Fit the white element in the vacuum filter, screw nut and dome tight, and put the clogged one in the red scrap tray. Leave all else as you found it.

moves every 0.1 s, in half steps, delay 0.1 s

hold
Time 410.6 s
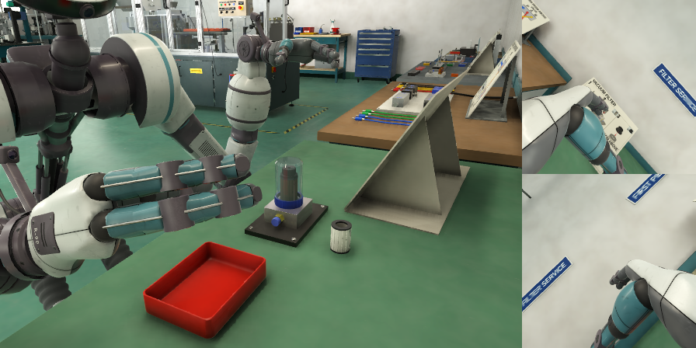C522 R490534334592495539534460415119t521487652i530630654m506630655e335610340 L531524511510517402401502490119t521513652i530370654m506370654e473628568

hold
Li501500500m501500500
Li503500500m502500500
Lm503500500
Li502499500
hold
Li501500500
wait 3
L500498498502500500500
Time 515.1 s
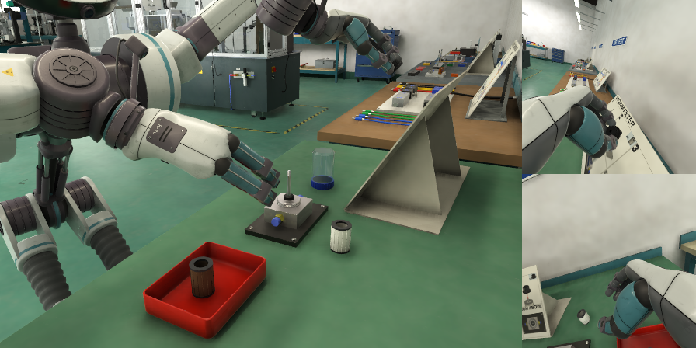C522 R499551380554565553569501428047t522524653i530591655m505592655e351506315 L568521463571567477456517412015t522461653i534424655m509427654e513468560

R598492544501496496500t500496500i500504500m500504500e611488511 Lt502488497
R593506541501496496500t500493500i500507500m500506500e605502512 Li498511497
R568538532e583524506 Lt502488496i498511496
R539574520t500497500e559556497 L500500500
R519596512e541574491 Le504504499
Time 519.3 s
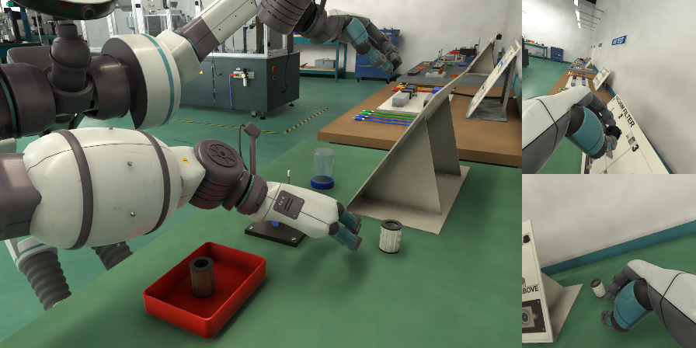C522 R534585402553564555571501430021t521538653i530580654m506579654e399531319 L568521463571567476456516412015t521461653i534424655m509427654e513470561

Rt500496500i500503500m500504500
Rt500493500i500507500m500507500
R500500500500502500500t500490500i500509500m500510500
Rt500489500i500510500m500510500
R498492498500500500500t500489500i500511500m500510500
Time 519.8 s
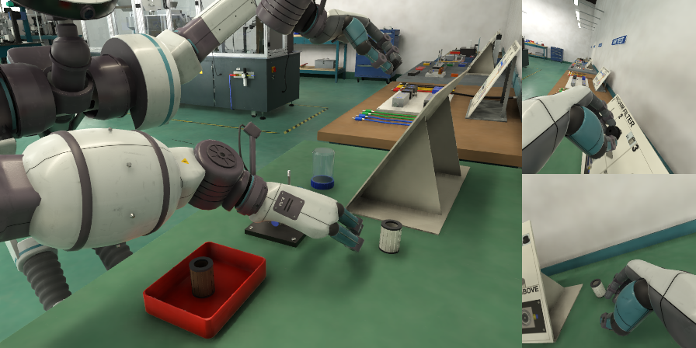C522 R534585402554564555571501430034t521531653i530586654m506586654e399532319 L568521463571567476456516412015t521461653i534424655m509427654e513470561

R495470495t500491500i500509500m500509500
R496444491e487450499 Lt504488497
R504420491e493430504
R524422487e504430509
R556454474
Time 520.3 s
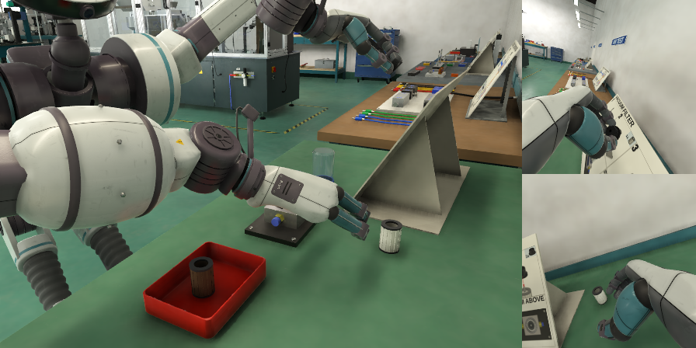C522 R534575400554564555571501430059t521519653i530598654m506598654e397523319 L568521463571566476456516412015t522461653i534424655m509427654e513469560

R572492464498498500500
R558518467
R532524479500498498500e515512505 Lt503487497
R510516490e504506501 Lt503487496i498512496
R501506496e500504500 Lt503486496m500502499
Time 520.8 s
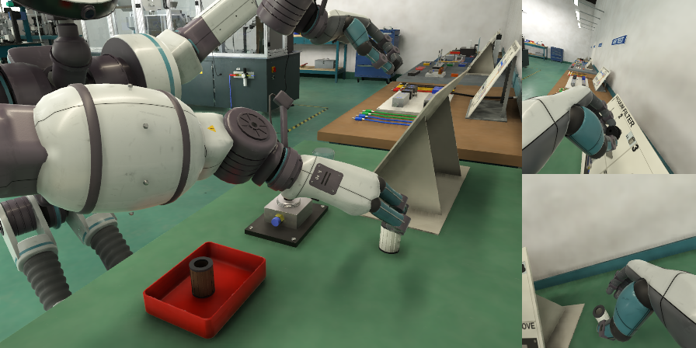C522 R546573394553564555572501431059t521518653i530598654m506598654e403520322 L568521463571567477456516412015t522461653i534424655m509427654e513469560

R500502500e502508500
hold
hold
hold
hold
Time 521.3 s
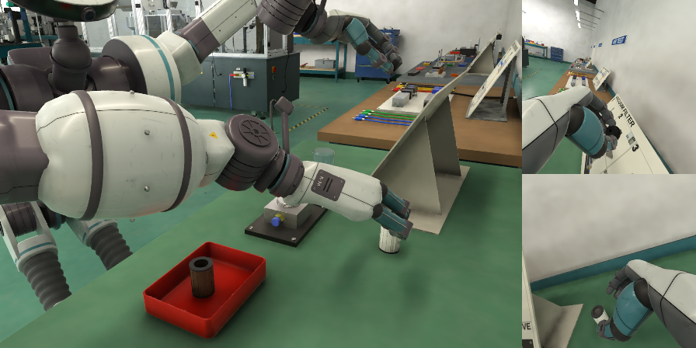C522 R547573393553564555572500431059t521518653i530598654m506598654e403520322 L568521463571567476456516412015t522461653i534424655m509427654e513470561

hold
hold
hold
R510516510t500503500i500497500m500497500
R521530522i500499500m500499500
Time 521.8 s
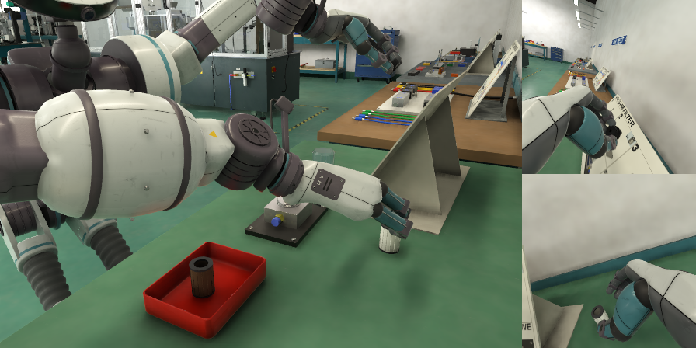C522 R547573393553564555572500431059t521518653i530598654m506598654e403520322 L568521463571567476456516412015t522461653i534424655m509427654e513470561

R531544530t501507500i500497500m500499500
R535544529t500501500m500498500e543532519
R530544526t500503500i500497500
R525532523t500499500i500499500m500499500
R511524514t500503500i500496500m500497500
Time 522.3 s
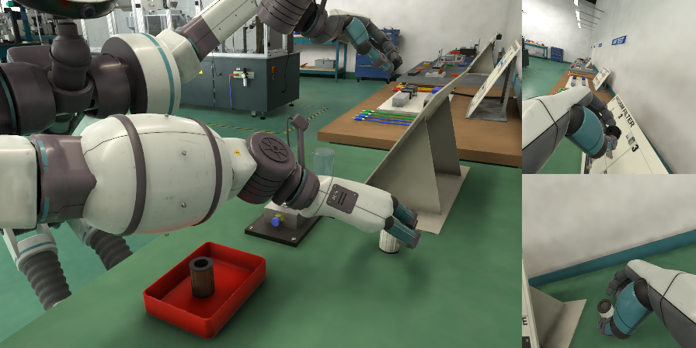C522 R553582399553564556572500431051t521523653i530595655m506596654e412528325 L568521463571567477456516412015t522461653i534424655m509427654e513469560

R505506505t500507500i500493500m500493500
R500500500500500500500t500510500i500491500m500491500
R500498500t500510500i500490500m500490500
Rt500504500i500495500
Rt500502500i500495500m500495500
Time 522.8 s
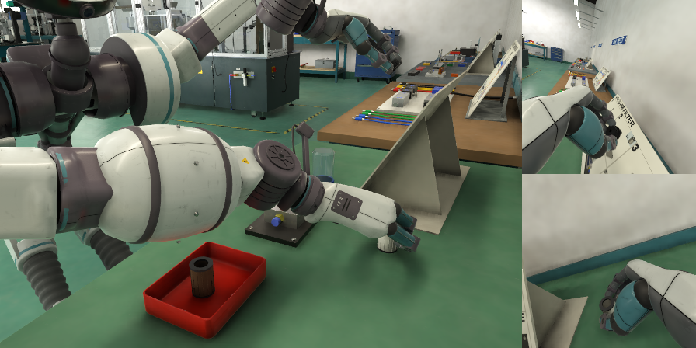C522 R555585402553564555572500431031t522533653i530584655m506585654e414531326 L568521463571567476456516412015t522461653i534424655m509427654e513469560

Rt500499500i500499500m500501500
Rt500505499i500496499m500500499
R500496500t501510497i500494498m500498499
R500474500t501513497i500492498m500496499
R500446500e496452501
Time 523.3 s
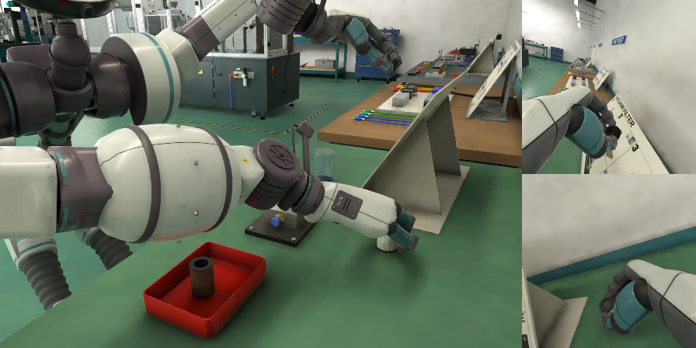C522 R555585402553564555572500431027t521534653i530581655m506582654e414531326 L568521463571567476456516412015t522461653i534424655m509427654e513469560

R498416500i500491498e495430503
R495396503e491416506
R480392512e482418504 Le498496500
R462400523498498500500e474424502
R439426538498494500500e464446494
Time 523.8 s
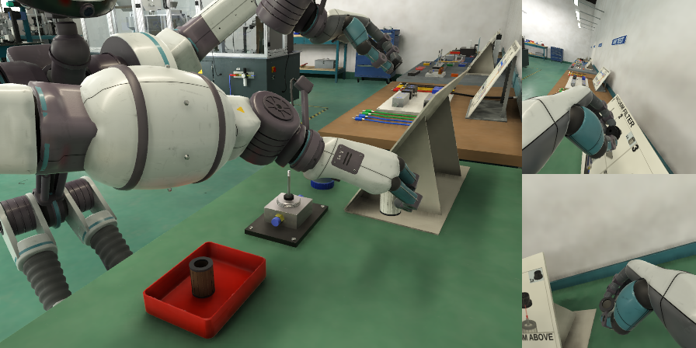C522 R554564402553564555572500431025t521535653i531581655m506581654e412514327 L568521463571566476456516412015t522461653i534424655m509427654e513468560

R422444548500490500500e457460489
R410466556500490502500e459472489
R406478557500490502500e459476489
R404484560500490500500e461484488
R404488560500490500500e463484490
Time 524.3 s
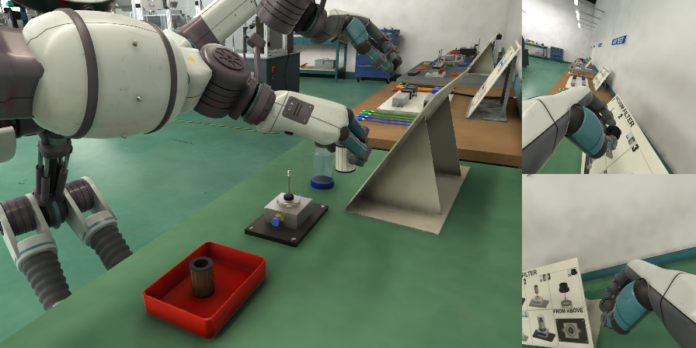C522 R537551413550564558576500435025t521535653i531581655m506581654e402505324 L568521463571567476456516412015t522461653i534424655m509427654e513469561

R406492559500490502500t503511497i499491497e467486491
R414500556500490502500e476496493
R445520537e490514492
R477534515e500526492
R497532503e505520497
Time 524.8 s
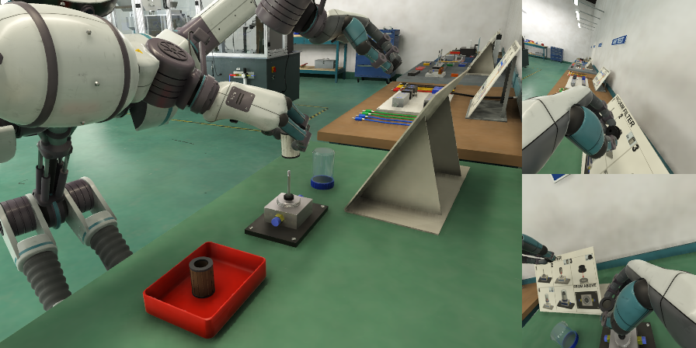C522 R513550428546564561580499440025t522535653i530581654m506581654e395504322 L568521463571566476456516412015t522461653i534424655m509427654e513469561

R502518500e501512496
Re500502498
hold
hold
hold
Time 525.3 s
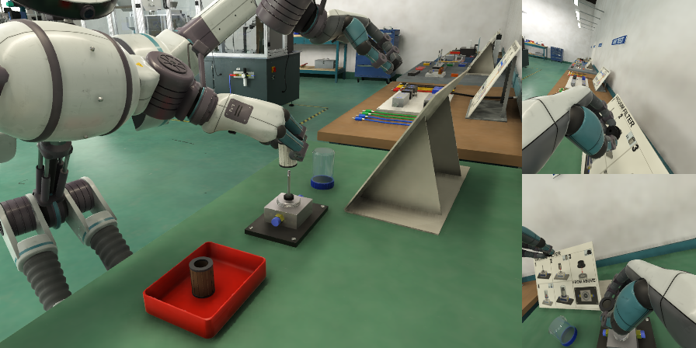C522 R512554428545565562581500441025t522535652i530581654m506581654e396506322 L568521463571567476456516412015t522461653i534424655m509427654e513469560

R500502500
hold
R500510500
R500526500
R500544500e509532496
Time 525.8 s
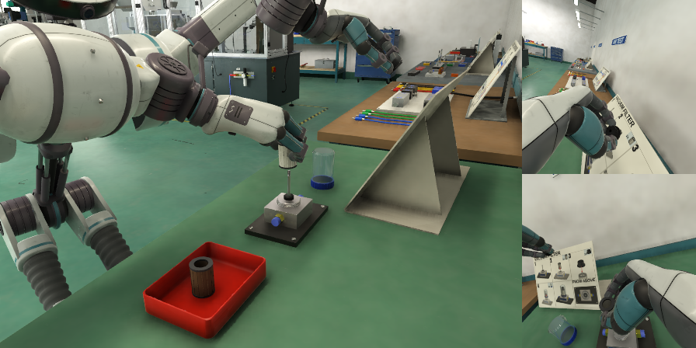C522 R512556428545565562581500441025t522535652i530581654m506581654e396507321 L568521463571566476456516412015t522461653i534424655m509427654e513469560

R500554500e509540494 Le500500502
R500554500e509544494
R500546500e507542494
R500530500e503526495
R500512500e502508500
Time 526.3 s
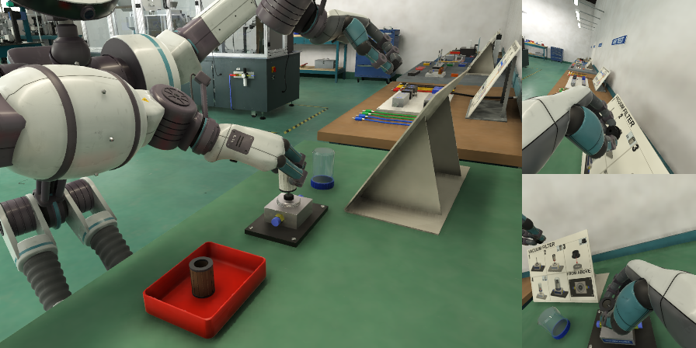C522 R512568428545565562581500441025t522535652i530581654m506581654e398517320 L568521463571567476456516412015t522461653i534424655m509427654e513469561

hold
hold
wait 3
R502500500
hold
hold
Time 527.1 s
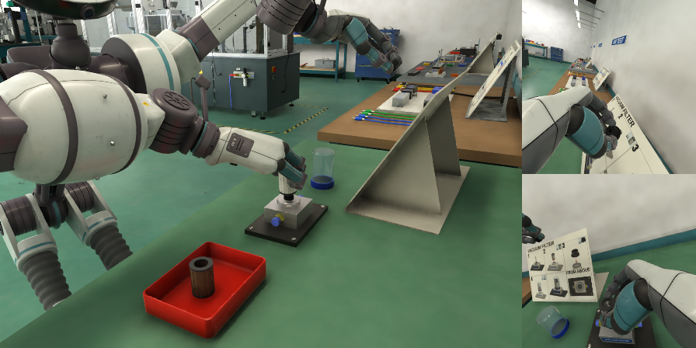C522 R512569428545565562581500441025t522535652i530581654m506581654e398518320 L568521463571567476456516412015t522461653i534424655m509427654e513469560

Lt502486496m500501500
hold
R500502500
R500506500
R500510500
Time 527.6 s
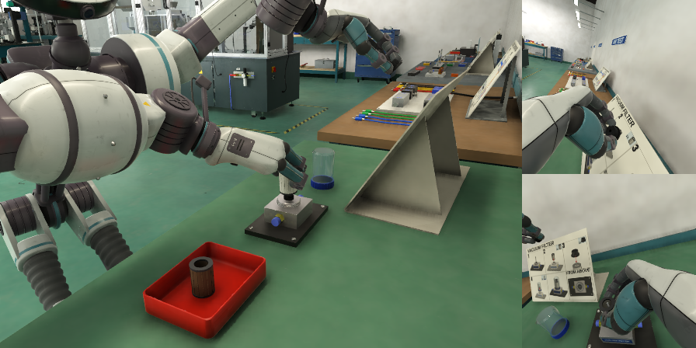C522 R512569428545565562581500441025t522535652i530581654m506581654e399518320 L568521463571567476456516412015t521461653i534424655m509427654e513469560

R500510500t502511498m501497499
R500510500
R500510500
R500512500
R500500500
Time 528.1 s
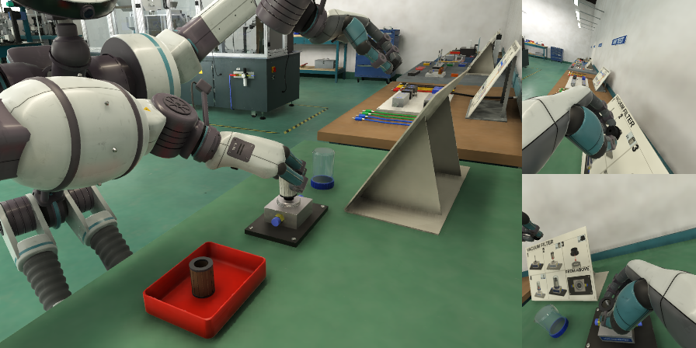C522 R512571428545565562581500441025t523535653i530581654m506580653e399520320 L568521463571566476456516412015t521461653i534424655m509427654e513469560

hold
hold
hold
hold
hold
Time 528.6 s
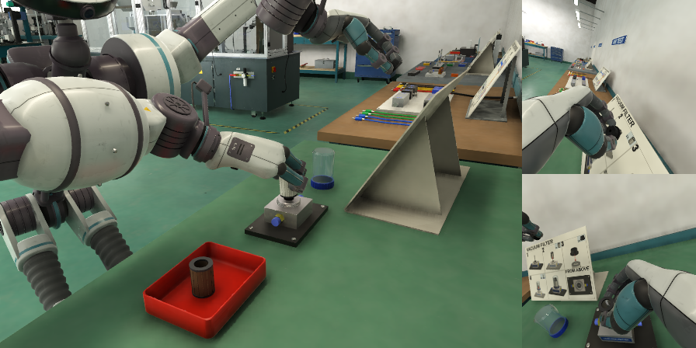C522 R512571428545565561581500441025t522535653i530581654m506580653e399520320 L568521463571567476456516412015t521461653i534424655m509427654e513469560

hold
R500502500
hold
R500504500
R500504500t500511497
hold
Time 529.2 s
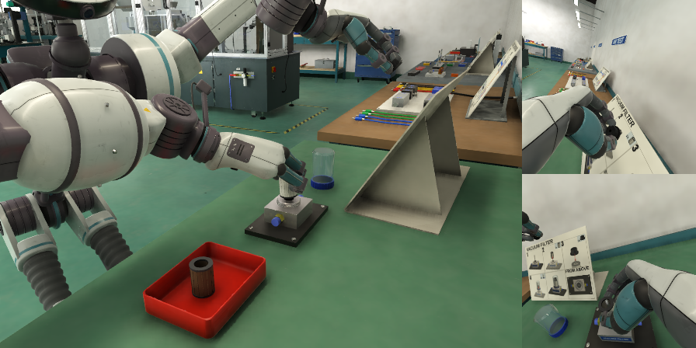C522 R512571428545565561581500441025t522535653i530581654m506580653e399521320 L568521463571567476456516412015t521461653i534424655m509427654e513469560

hold
hold
R500504500
hold
Lt504486496
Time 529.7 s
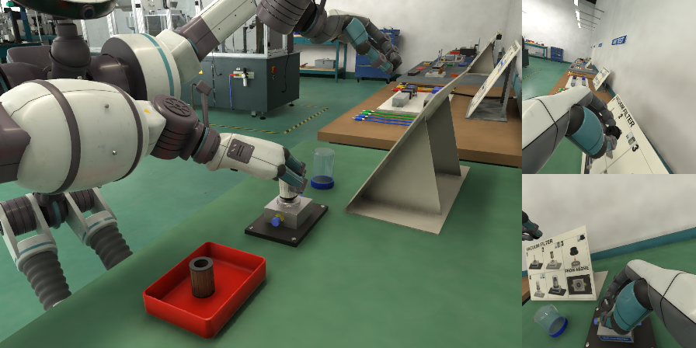C522 R512572428545565561581500441025t521535653i530581654m506580653e399521320 L568521463571567476456516412015t521461653i534424655m509427654e513469560

hold
R500500502
R500502502
R500504500
R500504500
